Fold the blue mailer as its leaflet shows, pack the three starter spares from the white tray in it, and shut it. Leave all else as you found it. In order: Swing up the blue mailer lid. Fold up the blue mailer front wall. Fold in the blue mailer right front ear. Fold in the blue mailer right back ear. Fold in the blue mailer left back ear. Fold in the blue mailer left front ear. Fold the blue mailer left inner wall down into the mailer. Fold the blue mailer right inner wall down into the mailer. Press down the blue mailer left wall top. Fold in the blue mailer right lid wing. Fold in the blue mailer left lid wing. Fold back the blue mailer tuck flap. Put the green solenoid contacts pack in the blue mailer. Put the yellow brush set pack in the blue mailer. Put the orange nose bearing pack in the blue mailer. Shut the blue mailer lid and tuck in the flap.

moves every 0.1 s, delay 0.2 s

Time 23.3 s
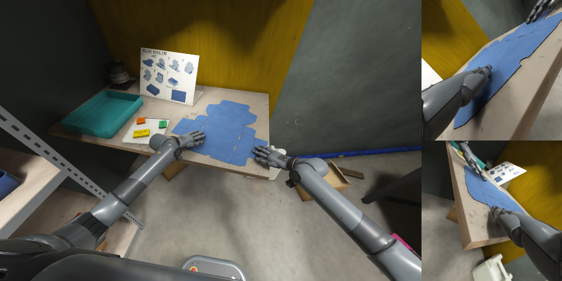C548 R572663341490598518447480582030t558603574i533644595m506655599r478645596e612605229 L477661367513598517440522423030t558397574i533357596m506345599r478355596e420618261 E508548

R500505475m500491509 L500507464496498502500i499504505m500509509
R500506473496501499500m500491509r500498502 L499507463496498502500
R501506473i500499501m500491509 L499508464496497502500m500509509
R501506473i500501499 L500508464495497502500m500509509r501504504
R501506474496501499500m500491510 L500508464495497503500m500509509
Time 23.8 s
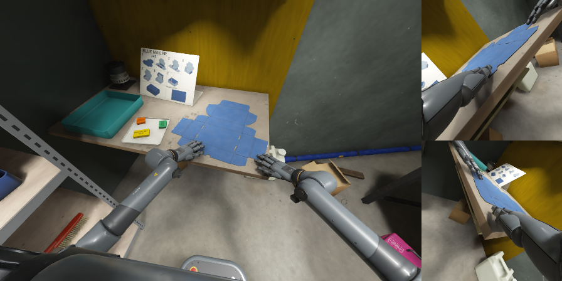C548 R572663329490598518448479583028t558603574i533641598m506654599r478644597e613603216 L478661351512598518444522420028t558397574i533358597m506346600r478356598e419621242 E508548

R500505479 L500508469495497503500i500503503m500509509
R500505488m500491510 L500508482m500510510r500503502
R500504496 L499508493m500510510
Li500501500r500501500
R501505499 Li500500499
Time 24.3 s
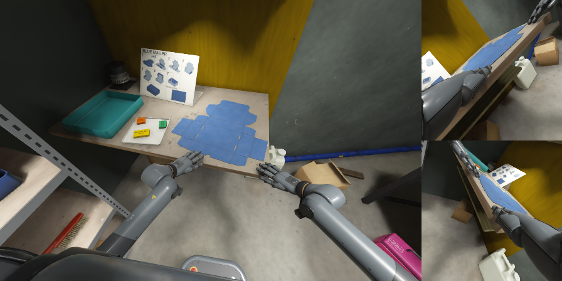C548 R572663320490598518449480584028t558603574i533642596m506653601r478644597e613601209 L478661338511598518449521417027t558397574i533360599m506346600r478358599e420621231 E508548

R501502499 L499503498496501502500i499500500r500500501
R500493499498500499500 L499493499498500501500i500499500r500500501
R501486503499500499500r500501500 L499485505499499500500i500499500m500510511r500499500e501501505
R503484511499499499500m500493506r500501499 L496483519499498500500i500498498m500507507r500498498e502502518
R505486521m500502498 L493487532499497501500m500497498e502502531
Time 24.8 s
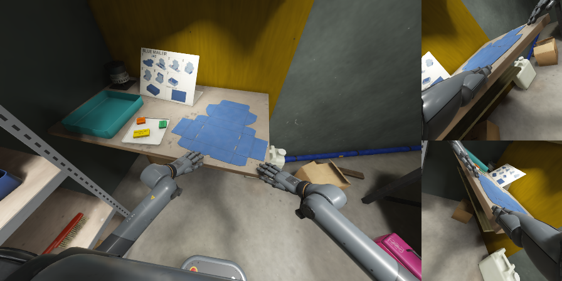C548 R572660319490598517449480584024t558603574i533642597m506646609r478643598e614600208 L478658338511598518449521417024t558397574i533358598m506355609r478358599e420621230 E508548

R509492533498498499500m500507493 L489493543498496501500m500492492e503501539
R511496540498497499500m500508492 L488496550497496501500m500491491r500499499e505499544
R511496543498497499500m500505494 L487496552498496501500
R511496542498497499500 L487496551498495501500
R512495541499497499500 L487496550499495501500m500499499
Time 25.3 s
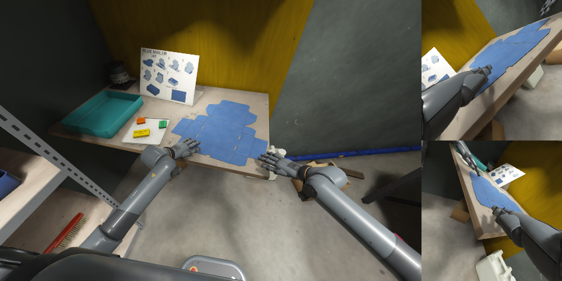C548 R577655337491599514446483582027t558603574i533642597m506652603r478644598e617598226 L472654361508598515454517413028t558397574i533357596m506348603r478356597e422621251 E508548

R511495541499497499500 L488497550499495501500
R511496542499497499500m500501500 L488497551499495501500
R512497542499498499500 L488497551499495500500
R512500540499498499500 L488497550499495501500
R511505536499498499500 L491502547499496501500
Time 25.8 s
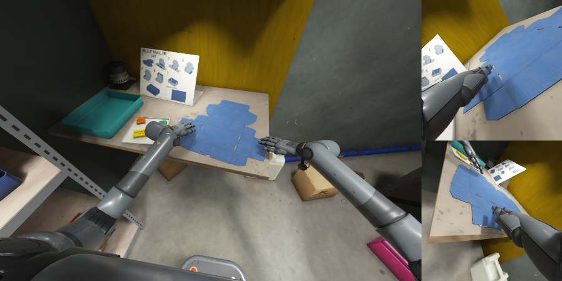C548 R583653360492599511441487580028t558603574i533642597m506654601r478644597e613596250 L464652389506599512463514408028t558397574i533357596m506347602r478356597e427613276 E508548

R510513529 L500513542
R507520519 L506521531
R504520508 L505522514501500501500
R502514501 L501518502
R501506498m500497503 L500510498
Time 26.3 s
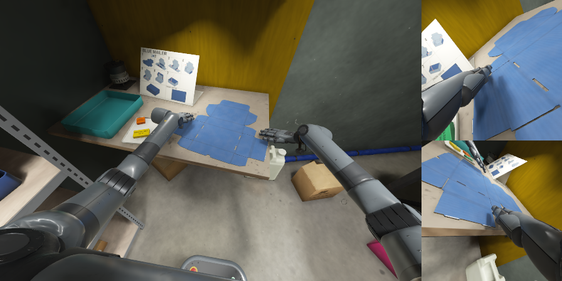C548 R587660373492599509439488579028t558603574i533642597m506653602r478644597e603595265 L463657408505599511467512406028t558397574i533357596m506347602r478356597e439602293 E508548

Rm500497503
Lm500503504
Lm500504505
R500503496 L500502494496500502500i500501501
R497502487498501498500i500501500m500496504 L500496484490501507500
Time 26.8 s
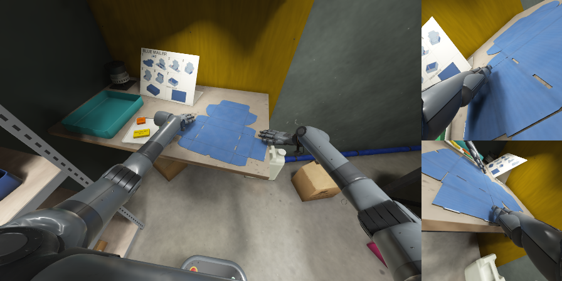C548 R588662374492599511439486578029t558603574i533643596m506655599r478644597e602596266 L463660409505599513467514407030t558397574i533357596m506345598r478355596e439603294 E508548

R495502478497501498500 L498493474488503509500r500501501
R496502473m500496505 L493497467493506505500m500505506
R498503472i500501499m500496504 L489502465497509501500
R499503472i500499500m500496505 L487505466498511499500i500501501m500505506
R499503473i500499500 L487506467499511499500m500505506
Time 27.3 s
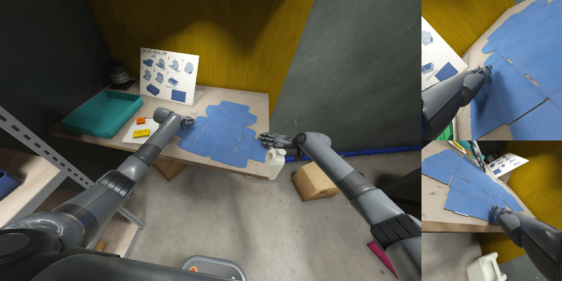C548 R586661365493599510440488579030t558603574i533644596m506655598r478645597e608598255 L461656398497600504460502408029t558397574i533357596m506345599r478356597e431608286 E508548

R499503473498500499500i500500499m500496505 L487506466499511498500
R499503472i500499501m500495506 L487506465499511498500m500506507
R499503472498501499500 L488506465499511498500i500501501m500507506
R499503473m500494507 L488506466499511498500
R499504473i500499502m500494507 L488507466499512499500m500505505
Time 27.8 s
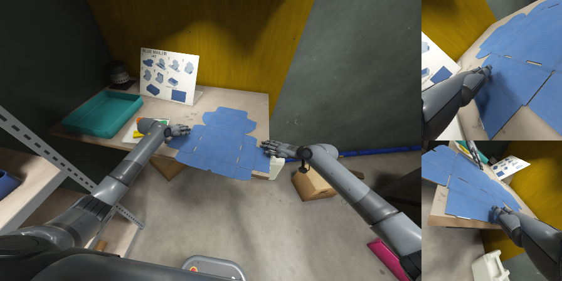C548 R585661350494599510441488580029t558603574i533643595m506655599r478644597e615598241 L455657379502600506441507419028t558397574i533358596m506347601r478356597e418612271 E508548

R499504477498500500500m500493508 L490507470498510499500i500501502m500505505
R499504486 L495505482m500504505
Ri500499501m500493508 Li500501502m500505506
R500504498i500500499m500493508 L500505499498501501500i500501501m500505506
L500505499i500502502m500506506
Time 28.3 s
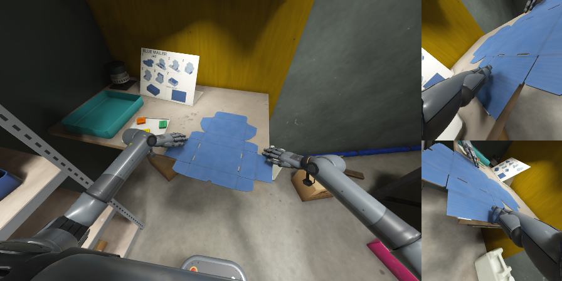C548 R585661342493599511442487580029t558603574i533643597m506654600r478644597e617598233 L451658368506600507432509427028t558397574i533357597m506347601r478356597e411613262 E508548

Ri500499500 Li500502502
Ri500500501 L498504498497503502500i500501500m500505505
L493501496495508504500m500505506
L489499494494511506500m500505506
Ri500499500 L488498493494513507500
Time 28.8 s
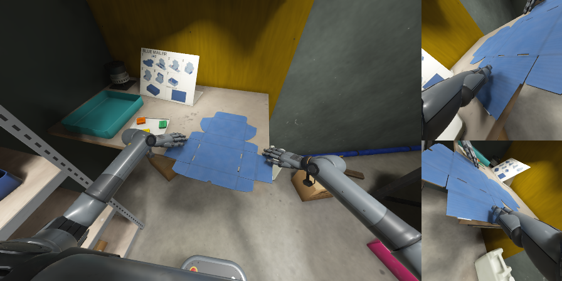C548 R585661342493599511441487580029t558603574i533643596m506654600r478644597e617597233 L450657368505600505428507431028t558397574i533358597m506347601r478356597e410611264 E508548

L490498494494511506500i500500501
Ri500499501 L494501496496506504500
Ri500501500 Li500499500
Rm500492508
hold
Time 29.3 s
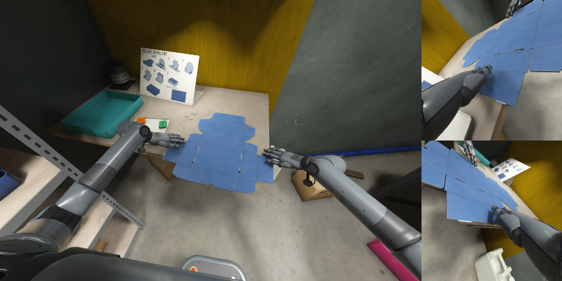C548 R585661342493599511441487580028t558603574i533642597m506654601r478644597e617597233 L446655366499600500419499442028t558397574i533358597m506347602r478356597e407607267 E508548

R500501498i500500499 L499501498i500500499
R500494498i500501498m500492508 L499494498i500501500
R501488498i500500499 L500488498i500500499m500505505
R501483498 L500483499
R500485501500498500500i500499501m499500500 L504485493499501500500m500497497
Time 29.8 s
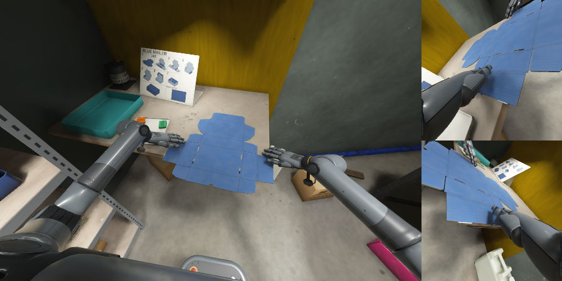C548 R585659341493599510441488580026t558603574i533643596m506649605r478644597e618596232 L445653365498600499419498442026t558397574i533358597m506351606r478356597e406606267 E508548

R502496508503494503500m500505495 L515495478501502498500m500495495
R504505514506491506500m500507494 L523504465502503496500m500495495
R505507517508490507500m500505495 L526506461503504495500
R506508519508491507500m500502497 L526506461503504494500
R506508521506491506500 L526506461503504494500
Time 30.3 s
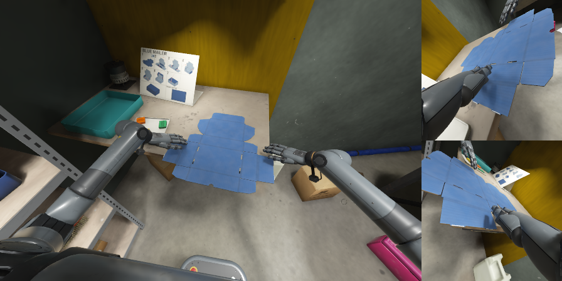C548 R586656345487598514434480573028t558603574i533643596m506652603r478644597e617596237 L453650354502600501417502445028t558397574i533357596m506348602r478356597e404609256 E508548

R506509526505492504500 L526506461503504495500
R506510533503494503500m500499500 L526507461503504495500
R506509532501496501500 L526507462502504495500
R503505517501498500500m500504495 L526506462502503494500
L526506461503503494500
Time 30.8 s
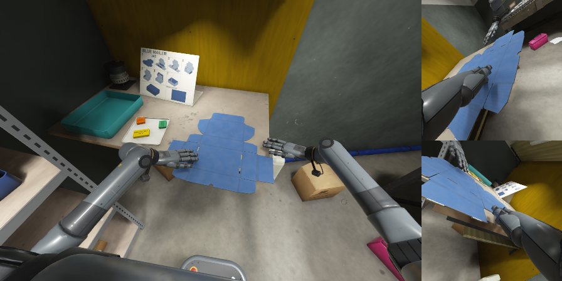C548 R589661361475595520427467560025t558603574i533643596m506647608r478644597e607599257 L469654331513599507413515453028t558397574i533357596m506347602r478356597e404612237 E508548

L527505460503504495500e508502466
L522506467503504496500
Rm500499500 L512511483
L503515497
L500516501
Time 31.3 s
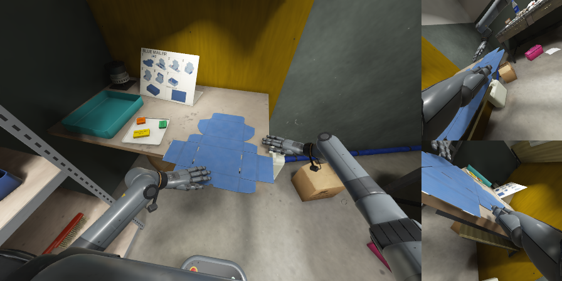C548 R589662363475594521427467559026t558603574i533643596m506650606r478644597e606599258 L482657314521597511412524459028t558397574i533357596m506347602r478356597e407613223 E508548

Rm500505493 L500515501
L500514501m500499499
L501512502m500501501
L501507502
Lm500501500
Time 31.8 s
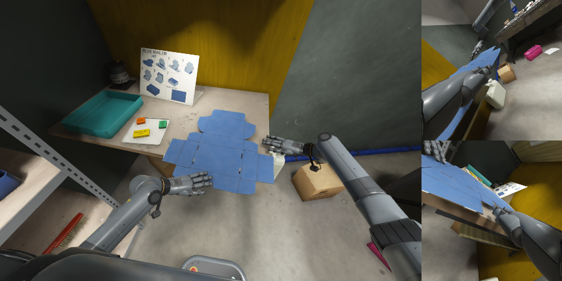C548 R589662363475594521427467559026t558603574i533643596m506650606r478644597e606599258 L482665314522597511412525459029t558397574i533357596m506346601r478355596e409614224 E508548

R500500501
Rm500499500
Rm500503496
L499501501499500500500
R495502503
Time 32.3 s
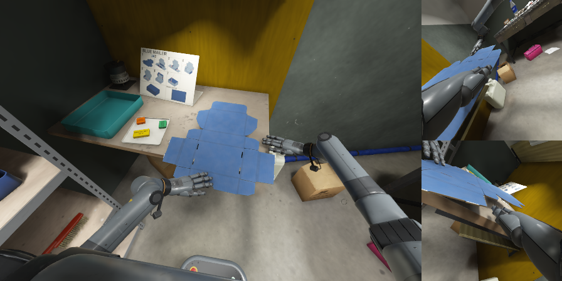C548 R589662363475594521427467559025t558603574i533643596m506648608r478644597e606599258 L482666314522597511412525459028t558397574i533357596m506347601r478355596e409614224 E508548

R483507509501499502500 L500502501r500502502
R473510515502499503500 L500503500
R467507518502499502500
R466502519
R467500519501500501500m500499500 L500501500
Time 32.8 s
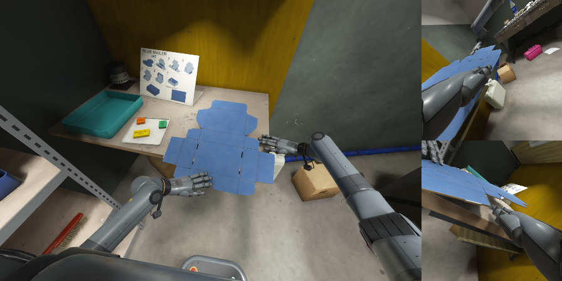C548 R579665368471593522427464558026t558603574i533643596m506650606r478644597e599601264 L482666314522597511412525459028t558397574i533357596m506347601r478355596e409614224 E508548

R467500520501501501500 Lr500502503
R468500522500502500500m500504495
R470500524m500506493 Lr500503503
R470501525500502499500m500506492 Lr500502502
R474500521m500504495 L500496500r500502502
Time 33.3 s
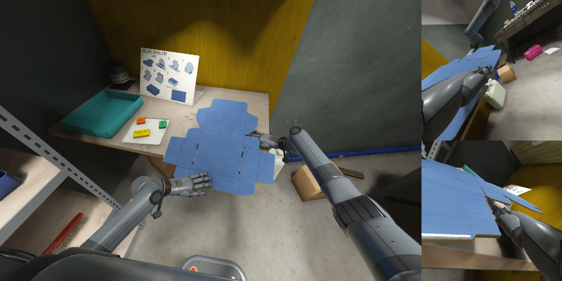C548 R563665379471593523428462559026t558603574i533643596m506648607r478644597e587599275 L482666314522597511412525459028t558397574i533357596m506347601r478355597e409614224 E508548

R487499511501501500500m500499500 L500485500r500502503
R497499502 L500476501
L503474504500499500500r500501500
Rm500505494 L508478511500498500500r500499498e506506509
Rm500506492 L515486526500496499500e516514520
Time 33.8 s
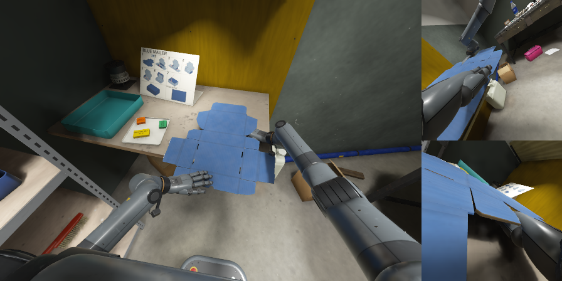C548 R554665386471593525429462560025t558603574i533643596m506648608r478644597e581596281 L482658315522597511413525458028t558397574i533357596m506347601r478358599e407613224 E508548

Rm500506493 L522493537501494498500e522517530
Rm500503495 L525495540501494498500e525516533
Rm500499500 L523497540501495499500e525513533
Rm500499500 L518502540501497499500
R500499500m500499500 L512510533
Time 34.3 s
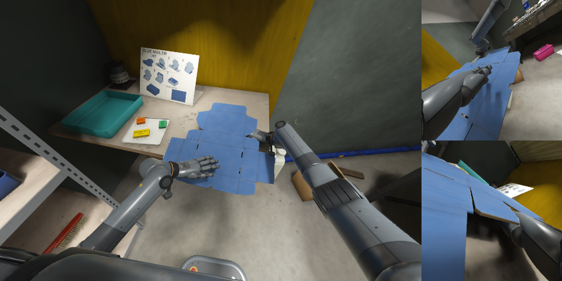C548 R554665385471593525429462560027t558603574i533643596m506650605r478644597e581596280 L493653334523596513417527451028t558397574i533357596m506347601r478356597e419621240 E508548

Rm500505494 L505518518500499501500
Rm500506493 L500523505
Rm500506492 L499524499499500502500m500501502
Rm500500499 L499522497m500501502
Rm500500499 L499516498i500501501m500501502r500502503
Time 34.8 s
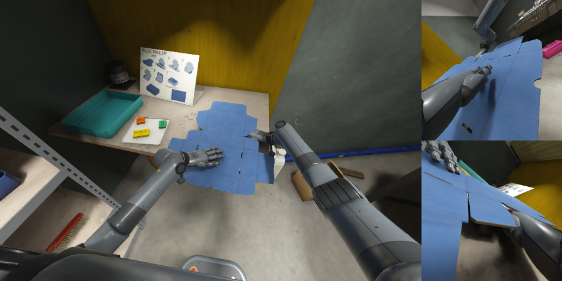C548 R554665385471593524429462560027t558603574i533643596m506651605r478644597e581596280 L496660343523596514418527449029t558397574i533357596m506345598r478354594e423622248 E508548

Rt499500500m500499500 Li500501502m500504505r500504506
Rm500504494 Li500503504r501505507
Rt499501500m500505493 Lm500506508r501506508
Rt502500500 Li499504505r501506507
Rt501500500m500504495 Lm500506508r501506507
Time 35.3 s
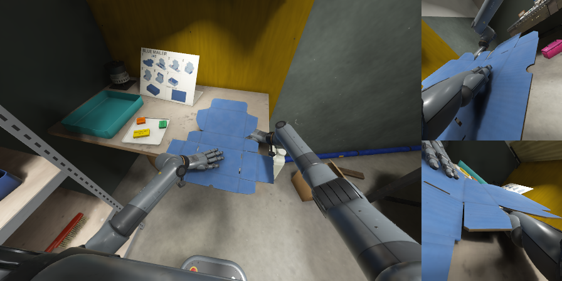C548 R554665386471592525429462560026t556603574i533643596m506649607r478644597e581596281 L496663344524596516419529450032t558397574i534355593m506343596r478352593e423622247 E508548

Rt501500500m500499500 Li499504505m500507508r501506507
Rt501500500 Li499504505
Li499504505m500507508
Rt501499500m500505494 L499508497i499504505m500509510
Rt500499500m500506492
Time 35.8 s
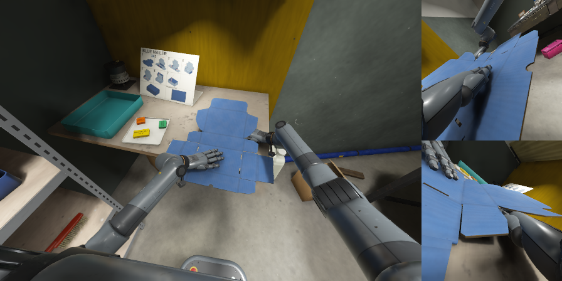C548 R554665386471592525429462560026t559603574i533643596m506648608r478644597e581596281 L496663344524596516419529450030t558397574i533356595m506345599r478355596e423622248 E508548

R500500501499501499500t499500500m500506492 Lm500509510
R499498501499506499500m500504495e513507489 L497510497495501506500m500509510
R496494500500509500500t498501500m500499500 L495512498494501508500i500503503m500509510
R494485498500500500500t502500500 L496512498495500508500
R494477498500489500500t501500500
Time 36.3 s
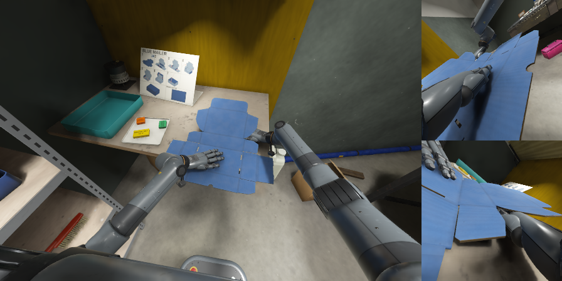C548 R554664386473593526434462565027t557603574i533643596m506650605r478644597e585598277 L496663344523596515418527450030t558397574i533356595m506345599r478355596e423622249 E508548

R495476497500485499500t500501500m500505494 L497513498i499505506m500512512r501505505
R494479493500485499500t499500500 Li499506506
R493483487500484500500 Lm500513513r501506505
R492488482499484500500t501500500i500500501 Li499506506r501506506
R491495479499483500500t500501500 L496513497i499506506m500513513r501506506
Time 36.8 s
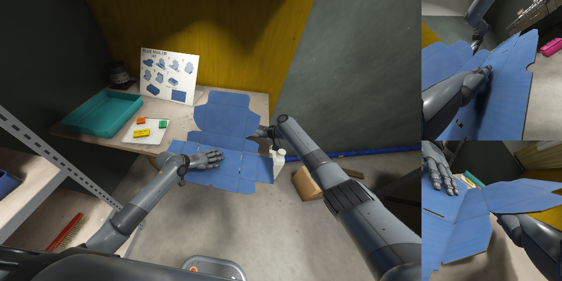C548 R550652382467593519419462546026t558603574i533643596m506650606r478644597e587594280 L496663344522596515418527450029t558397574i533357595m506345599r478355596e423622249 E508548

R490502477500484500500t501500500i500500501m500499500 Li499506507r501505505
R491509477500488500500t501500500m500503496 Lm500514514
R492515477499493500500m500499500
R493520477t503499500i500497503m500505494e509512483 Lm500514514r501504505
R495521480 Li499506507
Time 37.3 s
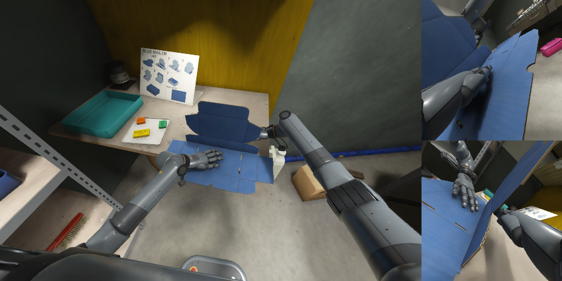C548 R545653369464593510411462526024t553605574i533643597m506648607r478644597e589597277 L496663344522596515418527450029t558397574i533357596m506346599r478356596e423622249 E508548

R497515488t505498500 Lm500515515
R499506498i500501499 Lr501505506
R502496508t505498500 Lr501506507
R503489516501499499500t508497500i500503497m500499500 Lm500516515r501505506
R504486520m500503496
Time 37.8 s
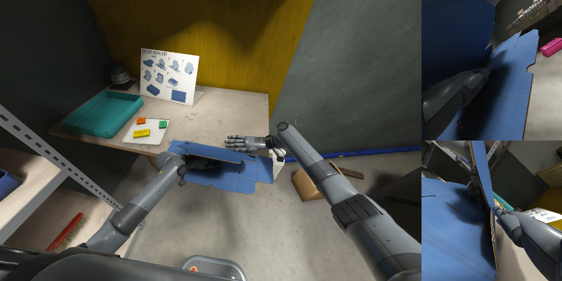C548 R544658364463593509411462525025t555604574i533641599m506650605r478644597e591599273 L496663344522596515418527450029t558397574i533357597m506346600r478356597e423622249 E508548

R505487520500501500500t507497500m500499500 Li499505505
R506490521500504500500m500505494
R507493521500508499500 Lm500516515
R508496520500512499500t504499499 Li499505505r501504504
R508500518501514500500
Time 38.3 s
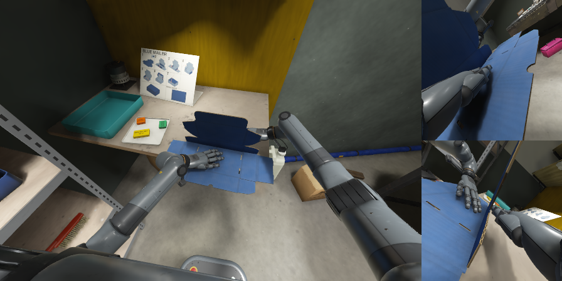C548 R547652374464593511412462528027t561602574i533643597m506648607r478644597e587593280 L496663344522596516418527450028t558397574i533358597m506347601r478356598e423622249 E508548

R508505518501514500500
R510508515500512500500m500499500
R524503501500508499500t495502501m500503496
R539497484t494502501m500499500 Lm500517515r500503504
R547494475499501499500m500505494e536502472
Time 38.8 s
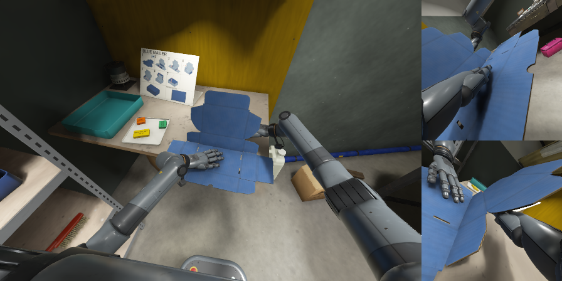C548 R555652381469593520421463549028t564601573i533643597m506648607r478644597e590595277 L497663344522596516418527450028t558397574i533358597m506346601r478356598e424622248 E508548

R548493475499501499500t497501500 Lm500517516r500504503
R546493476 Lr501505505
R544493476499501499500 Lr501504504
R539490472498501498500m500499500 Lr500503503
R533487468497502498500m500503496 Li499504505
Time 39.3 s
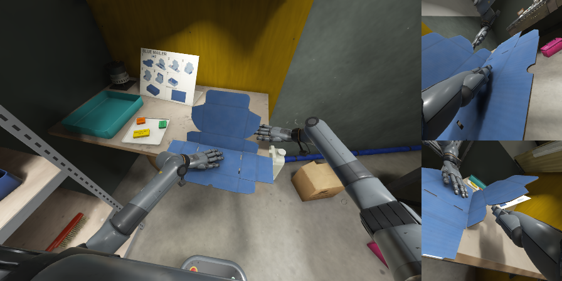C548 R578648368471594520421465551027t557603574i533643597m506650605r478644597e607595262 L496663344522596516418527450028t558397574i533358597m506346601r478356598e423622249 E508548

R524482462496502497500t501500500m500499500e529488459 Lm500518516
R515480461496502496500m500505494e528483458
R506488476
R501497493499501499500
R499501502 Li499504504m500518516
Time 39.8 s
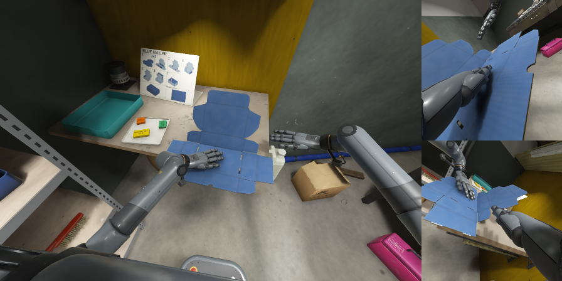C548 R592639349477596517422472555026t559603574i533643597m506648607r478644597e620589243 L496662344522596516418527450028t558397574i533357597m506347601r478357597e423622249 E508548

R499502503499500500500
Rt501500500i500501498m500504495
Rt509494503i500497503m500503496
R500501502t521470518i498485514m500490507r501495506
Rt515441537i497473522m500476516r502486512
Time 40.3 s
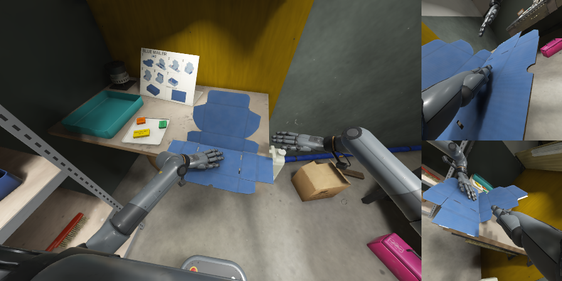C548 R592638348478596516422472556028t561602574i533642598m506651604r478644597e620589242 L496662344522596516418527450028t558397574i533358597m506347601r478357598e423622249 E508548

Rt485416546i497472519m500461518r502477517 Lm500519517
Rt443413535m500470512r502476515
Rt442436515i499490504r502477512
Rt465468502i499495502m500491502r502484507
Rt487484496m500495500
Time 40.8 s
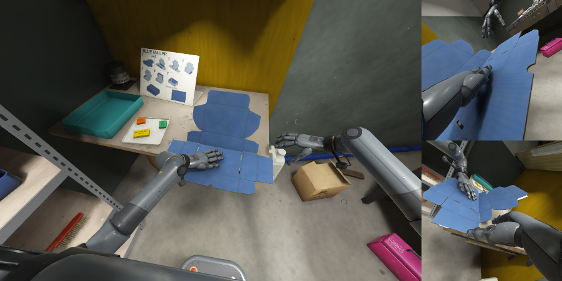C548 R592638348478596516422472556091t533503626i529609622m506612624r481616617e620589242 L496662344522596516418527450028t558397574i533358597m506347601r478357598e423622249 E508548

Rt493494498
Li499503504
hold
hold
R488501487500503500500t500505501i499490501m500494500r501494500 L498506499497500503500
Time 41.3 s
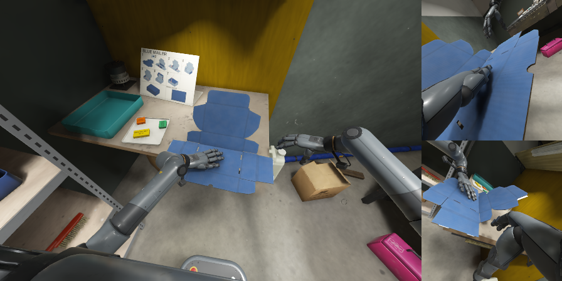C548 R592638348478596516422472556096t517487622i529606623m506607624r482607621e620589242 L496663344522596516418527450028t558397574i533357597m506347601r478357598e423622249 E508548

R476501473500507501500t500510501i499485501m500488500r501488500 L499497500499500501500i499504504m500520517
R471500466500509501500t500510501i499485501m500487500r501488500 L499492499499500501500i499504504r500501502
R470499465501508501500t500512500i499488500m500488500r501488500 L498491499498501502500i500499498m500516512r500498498
R471500466501508501500t500512500i499495500m500489500r501489500 L499494505498507503500i500496496r500497497
R471501468500508501500t500506500i500496500m500495500r500495500 L499498511498514504500m500508506
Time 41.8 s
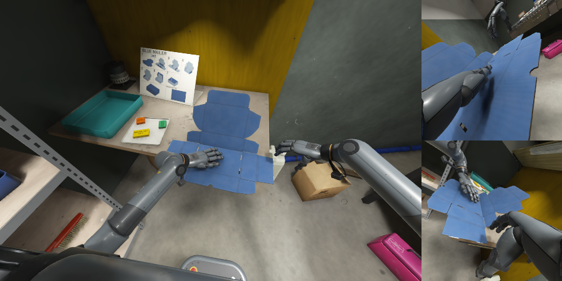C548 R582638336479596519428472564079t517497623i528591625m506595624r483595621e624586225 L497659344524596517418529450020t558397574i533362601m506359612r478359600e422622248 E508548

R471501468500508501500t500505500m500495500r500495500 L500500514498517503500i500498497m500503503
R471502469501508502500t500506500i500496500m500499500 L500501514498518503500m500499500
R472507473503509503500t500503500i500499500m500498500 L500501513498518503500m500497498
R475514479504510503500t500506500i500497500m500498500 L501501513499517503500m500496497
R477520484506512504500t500499500i500501500m500499500 L501500514499517502500m500495496
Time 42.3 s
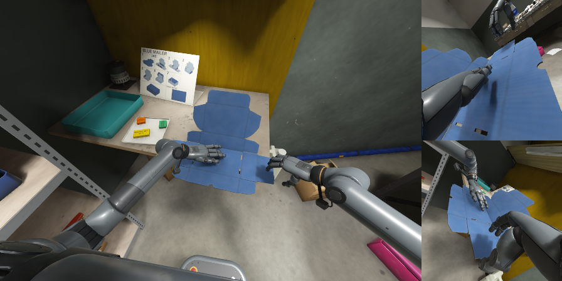C548 R565639317480595525441468574059t517509623i527584625m506586624r484585621e622587206 L497657350523597508406524477021t558397574i533358596m506362615r478356597e420615267 E508548

R478524488508512505500 L501499514499517502500m500495496
R478525489509512504500 L501498513499517502500m500493493
R476525490508512504500 L500498513499517502500m500492492
R468516497506508503500 L500498513499517502500m500492492
R461507506503504501500 L501499513499516502500
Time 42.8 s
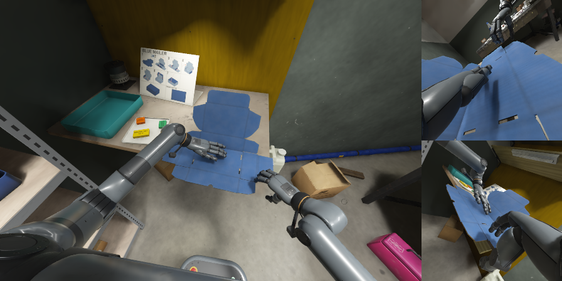C548 R553650310479589540460455580060t517509623i527585625m506585624r484585621e592608186 L497657357521598500402521506025t558397574i533358596m506354608r478356597e426607284 E508548

R458502511502503501500 L501505508499510501500
R458502511502503501500 L501511503m500499499
R458501510503502501500 L500513500
R459500512503502501500e448507508 L499512499
R461500516503503501500e446503511 L500513499
